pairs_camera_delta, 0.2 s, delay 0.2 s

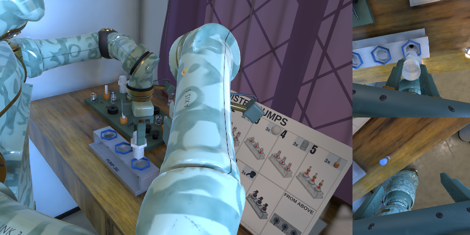R 20 103 490, -8 86 50, 33 49 -81, 110. L -102 52 808, -8 86 50, 30 50 -81, 30. Base. Camera 614, 8 -86 -50

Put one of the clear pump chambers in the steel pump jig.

R: position x=+0 y=+0 z=+0 | L: position x=+0 y=+4 z=+2 rotation rx=-0.1 ry=-0.2 rz=-0.1 grip=-30 | base forward=+0 left=+0 turn_left=+0.0
